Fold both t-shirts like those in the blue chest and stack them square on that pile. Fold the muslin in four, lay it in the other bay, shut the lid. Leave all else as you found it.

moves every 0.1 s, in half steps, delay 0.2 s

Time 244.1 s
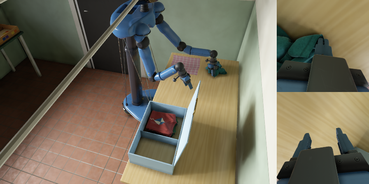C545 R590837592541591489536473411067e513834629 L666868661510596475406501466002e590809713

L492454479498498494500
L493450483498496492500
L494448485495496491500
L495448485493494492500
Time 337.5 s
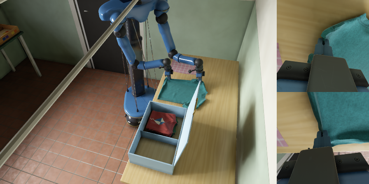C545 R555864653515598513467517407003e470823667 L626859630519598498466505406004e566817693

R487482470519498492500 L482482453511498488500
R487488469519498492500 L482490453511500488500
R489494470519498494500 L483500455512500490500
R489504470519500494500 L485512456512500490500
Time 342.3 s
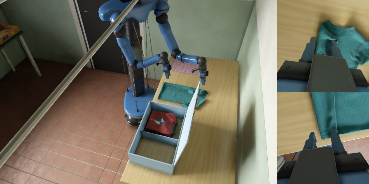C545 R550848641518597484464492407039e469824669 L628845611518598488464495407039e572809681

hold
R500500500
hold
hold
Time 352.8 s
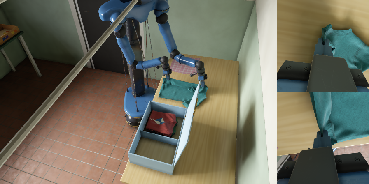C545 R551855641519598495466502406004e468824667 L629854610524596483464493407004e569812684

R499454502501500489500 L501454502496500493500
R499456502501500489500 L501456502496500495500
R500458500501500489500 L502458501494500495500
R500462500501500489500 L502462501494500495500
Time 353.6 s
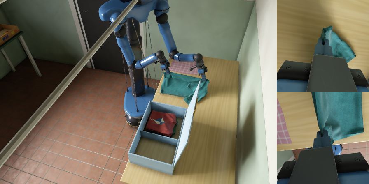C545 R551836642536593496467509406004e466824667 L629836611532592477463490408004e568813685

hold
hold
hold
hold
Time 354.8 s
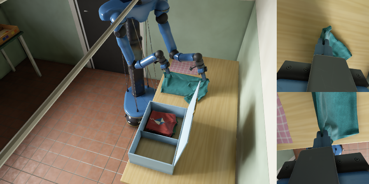C545 R550834639538592498468511406004e466824666 L628834609534591476463489408004e568813685

R481498456507500496500 L485496456496500495500
R483498455507498496500 L485498456494500493500
R483500455510498497500 L483500457494500493500
R483502455510498499500 L483504457496500495500
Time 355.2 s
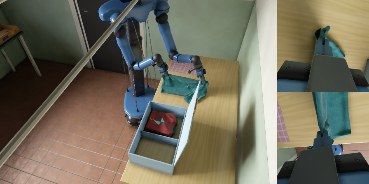C545 R546834629541591504469518407004e465824663 L625833599538589473463488408004e566811680

R482510453511498501500 L483514455496500495500
R482522453512498505500 L485524455494500495500
R483532455514496504500 L483532455494500495500
R483536455514496504500 L483536457494500495500
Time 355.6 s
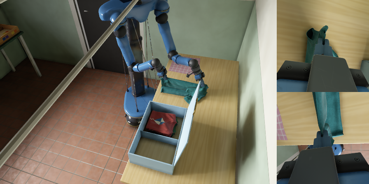C545 R542836619540591512470525408004e466823658 L621836590542586471462487408004e564809676

R483540455512498505500 L485538456494502495500
R485540456512498505500 L486538458494502495500
R486540458510498505500 L484536461496500495500
R483536457508498506500 L484534461496500495500
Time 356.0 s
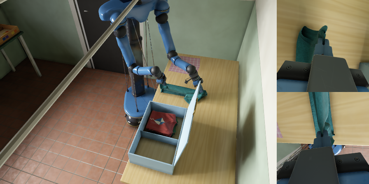C545 R538844609537590522472534410004e467821652 L617844580544584467461485409004e562807673

R484536459506498507500 L484532461495500497500
R484534461506498507500 L485532463495500497500
R485534463506498507500 L485532465
R487534462506498505500 L488532466498502499500
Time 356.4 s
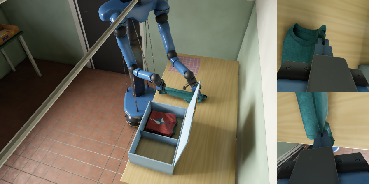C545 R535853600532590529472538412004e468819645 L614852571547581465461483409004e560804668

R488532466506498505500 L488530468497502497500
R487530470504500507500 L489528470497500497500
R490528472504500505500 L490526474
R490526474503498503500 L491524478498500499500
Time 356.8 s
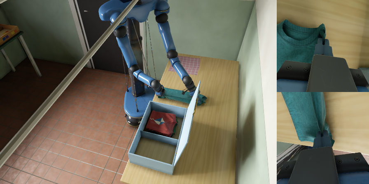C545 R532860592528590534471541414004e470816638 L611859563548580464460483410004e560797661

R494516485 L494514487
R497504497501500502500
hold
hold
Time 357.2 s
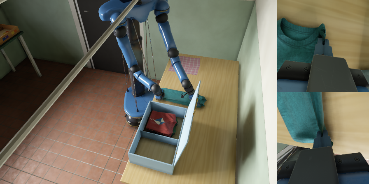C545 R530865587526590535471542414004e472813634 L609864559549579463460482410004e560787653

hold
hold
hold
R499498498500500500510 L498498499500500500510
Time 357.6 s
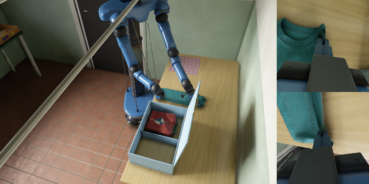C545 R530865588525590535471542414004e472813634 L610863560549579463460482410004e560787653

R499498496500500500513 L498498499500500500512
R499496496 L499496498
R499496496500500500514 L499496498500500500521
R499496496
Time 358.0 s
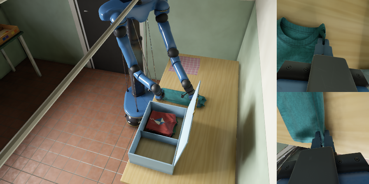C545 R530865587525590535470542414017e472813633 L609863559549579463460482410004e560787653

R499498496500500500508 L498498499500500500510
R499498496
R497496497 L498496499
hold
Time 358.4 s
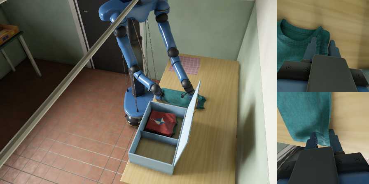C545 R530864586525590536471542414033e472812633 L609863559549579463460482410033e560786652

R499496498 L498496501
R500484494494502495500 L495482504
R499470488489502491503 L488464508500500500503
R498462486486504489504 L483454511500502500505
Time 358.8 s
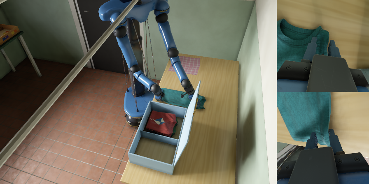C545 R530863585526590535471542414033e472812632 L609862559549579463460482410033e560787652

R498456486484504488500 L479450514502504499500
R500454487482502489503 L478452517504508499503
R500460494480492495500 L477458521508516500500
R503464497478484502500 L476462526513524500500
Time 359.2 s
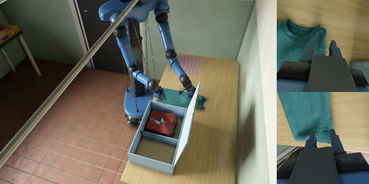C545 R529854582534591524472534410040e469814635 L604852561548579462458483411041e557797660

R506466500476480505500 L479464529515528500500
R507466502477480507505 L480466533516530499505
R512466505477478507500 L482466537516530499500
R514466506475478507500 L483468542515530500500
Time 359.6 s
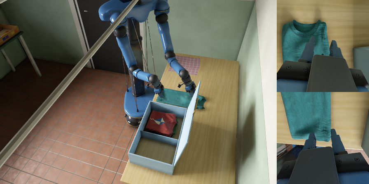C545 R530846581531594511482518403045e469815638 L599843567541583462442491419046e555803666

R519470507475478507500 L485472548515530500500
R524472512475478507505 L489474553516530499505
R527474515477478507500 L492476557516530499500
R530478518477480507500 L494480558516530499500
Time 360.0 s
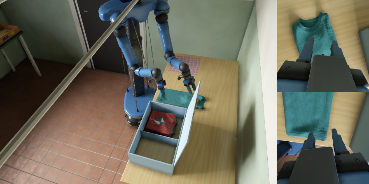C545 R535838583524597496501496400050e474815641 L595836579532587463423501437051e555809673

R533482520477480507500 L496484557515528500500
R534484523479480506504 L499488559515526500504
R535488525481482506500 L501492560514524498500
R535492527481484506500 L502496558512524499500
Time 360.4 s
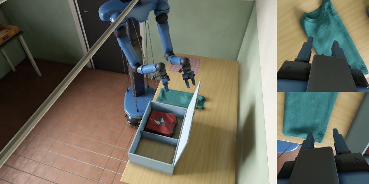C545 R541835587521597485515481403054e477815644 L594832590525591466412507454055e556812678

R535494527483484505500 L503496553513522500500
R530496524485486505500 L505498546511518501500
R517498514 L503500524
R505500503498498499503
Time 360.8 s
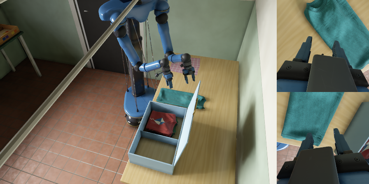C545 R549833593519595474529469409054e480816649 L595831603520594471405511471055e557815684

R499500498
hold
hold
L501500502
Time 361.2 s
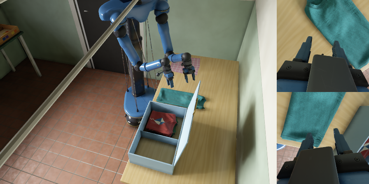C545 R550833594520594472530467411056e481816650 L595831604519594472404511473055e557816685

hold
hold
hold
hold
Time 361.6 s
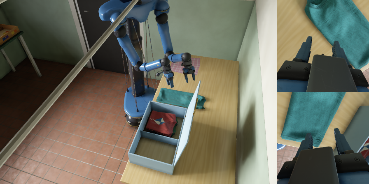C545 R550833594520594472530467411057e480816650 L595831605519594472404511473055e557816685

hold
hold
R500498500
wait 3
R500494500 L500492500
R500482500e502480499 L500480500e500482500
R500466500e500464500 L500466500e498464501
R498452501e502456499 L499454502e500456500
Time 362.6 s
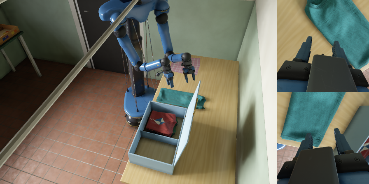C545 R550832594520594472530467411057e481816650 L595831605519594472404511473055e557816685

R498448501e503456497 L499448502e501458498
R500452500e503456497 L500450500e501458496
R500460500e502460499 L500460500e500460500
R500464500e500462500 L500464500e498462501
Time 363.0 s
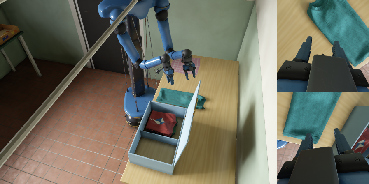C545 R550823593520594472530467411057e481807650 L595821605519594472404511473055e557807684

R498464501e500460500 L500462500e500462500
R499462502e500460500 L500462500e500460500
R501468502e499462502 L498468501e497462505
R500484500e497472503 L498484501e497474505
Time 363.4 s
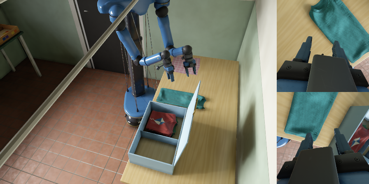C545 R550814593520594472530467411057e481798650 L595812605519594472404511473055e557798684

hold
hold
R500498500
hold
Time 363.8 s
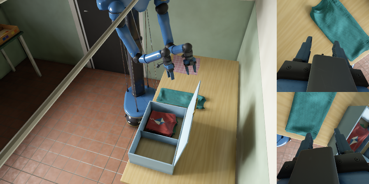C545 R550810594520594472530467411057e480793650 L595808605519594472404511473055e557792685

hold
B501497502
B503492508
B505484515
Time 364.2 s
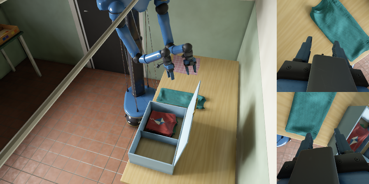C545 R550810593520594472530467411057e480793650 L595808604519594472404511473055e557793685

B508475521
B511468527
L494498495 B514462533
B516456539
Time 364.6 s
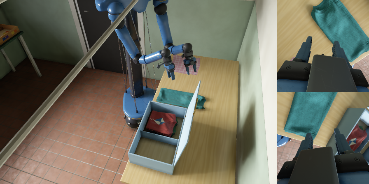C545 R551810592521594472534467412057e479793645 L596808605520594472406511469055e553793683

B518450544
B520446549
B522443552
B523440554
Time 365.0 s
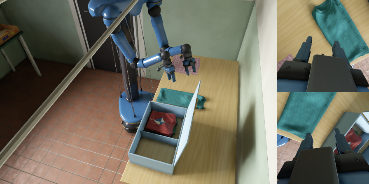C545 R551810585524594475544467417057e474793629 L594808603523594475410511458055e544793676

B524437556
B525436558
B525435558
R502500499 B524436557
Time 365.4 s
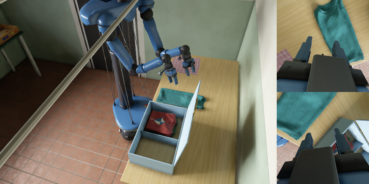C545 R554810576528594480557467425057e470793607 L594808601527594479418511444055e532793665

B524437557
B523440555
B522443552
B520447547
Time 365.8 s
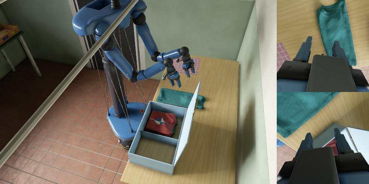C545 R559810567531594485570467437057e471793583 L593808599531594485430512430055e521793651

B518452543
B515457539
B513463534
B510469527
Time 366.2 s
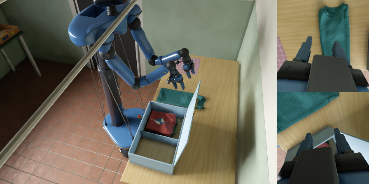C545 R565810560533594490578467448057e475793563 L594808596533594489441512420055e514793637

B508476521
B505484514
B503492507
hold
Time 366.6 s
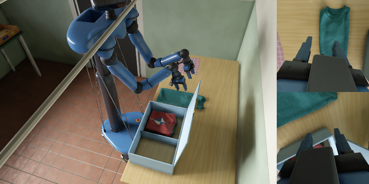C545 R568810557534594493583467455057e479793552 L594808595533594492448512415055e511793629

hold
hold
hold
hold
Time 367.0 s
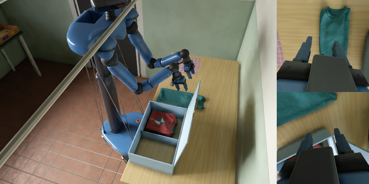C545 R569810557534594493583467456057e479793550 L594808596533594493449511415055e511793628

hold
hold
hold
hold
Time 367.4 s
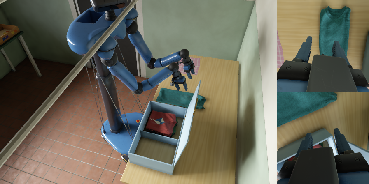C545 R569810556534594493583467456057e479793550 L594808596533594493449511415055e511793628

R500512508501498502500 L493500506502510501503
R500524513499498504500 L490502509505520503500
R500530515500498506500 L488506510505524503500
R501532516502498506500 L486510510505524503504
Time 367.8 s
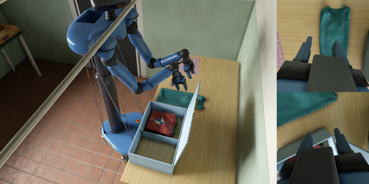C545 R569811557533594494584467456057e479793550 L593808596533594492447512416055e511793628

R501534518500496506500 L487512512507526502500
R499534519500496506503 L487516512507528502500
R501536518500498506500 L487520512507528504500
R501538516500498506504 L487524512507530504500
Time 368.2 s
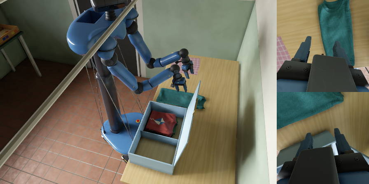C545 R569819561528596494587472459057e480793551 L590810599529595491429515431059e509794631

R500540515500496508500 L486528510507532504500
R500542515502496508500 L484532511507532504503
R500542515502496508500 L487534512507532504500
R498542515500496508500 L489538512509532503500
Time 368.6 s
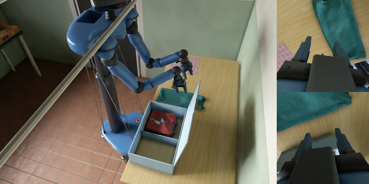C545 R569827564523597495589476460061e480792552 L588815601524596490416516447059e507795632

R498542515500496508500 L488544510509534503500
R500544513500496506505 L488546510507534504504
R500544508500496508500 L490548509507534504500
R498544507500496508500 L490550507507534504500
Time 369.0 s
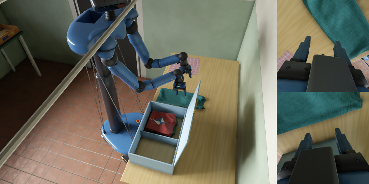C545 R569837568517598496591482463061e482791553 L585824604519598491405516472062e504797634

R497544505500496508500 L492552507507534504500
R497544505500496508500 L493552506509534502500
R499542502502498506500 L493552506509532502500
R498542501502498506500 L493552504507532504500
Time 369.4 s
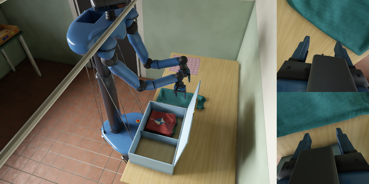C545 R569847570511599496593488466066e484789554 L583836605513599492401513499066e502798635

R498542501502500508500 L495552504507532504500
R498540501502500508500 L499550502507528502500
R498538501502500506500 L499552502506518505500
R498538501504500505500 L496556501505510509500
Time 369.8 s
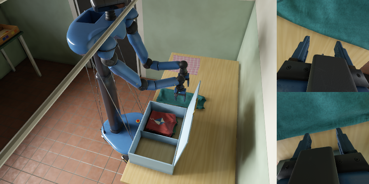C545 R569857570505600498594494467066e488787555 L582848606509599495403510524066e501798635

R498536501504500505500 L496560501505504509500
R498534501501500504500 L496562501503500510500
R498532501 L498560501
R500528500 L500550500501500502500
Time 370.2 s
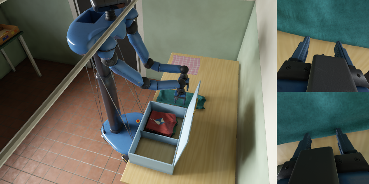C545 R568865570501600500594499466066e493783555 L581860607503600499406503534066e504797634

R500516500 L498528501
R498506501 L498508501
R498506501500500500490 L498508501500500500490
R498506501501500502490 L498508501501500502490
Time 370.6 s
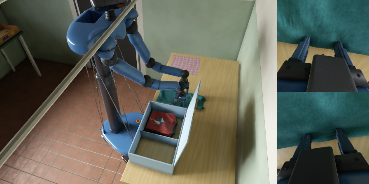C545 R568870570500600500594500466066e496780556 L581870607500600500406500534066e507795633

R498506501501500502490 L498508501501500502490
hold
hold
hold
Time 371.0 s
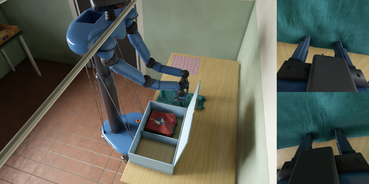C545 R568870570500600500594500466056e496780556 L581870607500600500406500534066e508795633

R498506499500500500492 L498508501500498500492
hold
hold
hold
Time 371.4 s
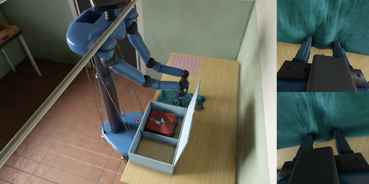C545 R568870570501600500594500466056e496781555 L581870607500600500406500533056e507795633

hold
hold
R499506498499500502490 L500508500500500500491
R499506498499500502490
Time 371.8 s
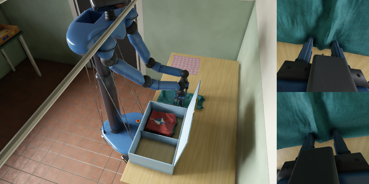C545 R568870570501600500594500466049e496781555 L581870607500600499406500533048e507795633

R498506501500500500500
hold
R498506499500500500493 L498508501502500501492
hold
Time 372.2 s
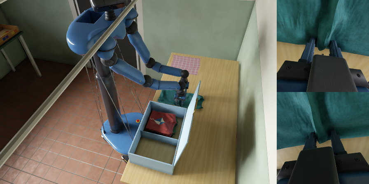C545 R568870570500600500594500466039e496780556 L581870607500600499406501533040e507795633

L501508502500500500500
R500506500499500502504
hold
hold
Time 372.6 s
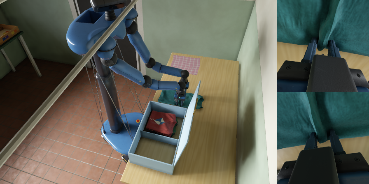C545 R568870570501600500594499466032e496781555 L581870607500600500406500534032e507795633

R498506499500500500500
R498506499500500500490 L498508501500500500490
R498506501500500500490 L498508501500500500490
R498506501501500502490 L498508501501500502490
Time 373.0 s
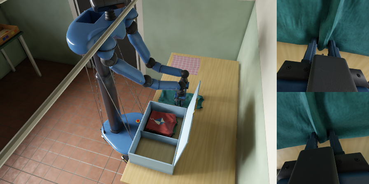C545 R568870570500600500594500466033e496781556 L581870607500600500406500534032e507795633

hold
R499508498
hold
R498506499500500500492 L501508502500500500493
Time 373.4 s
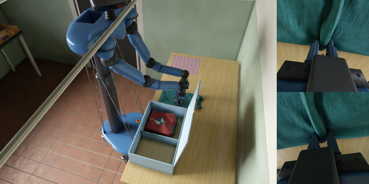C545 R568870570500600500594500466023e496780556 L581870607500600500406500534023e508795633

hold
hold
hold
hold
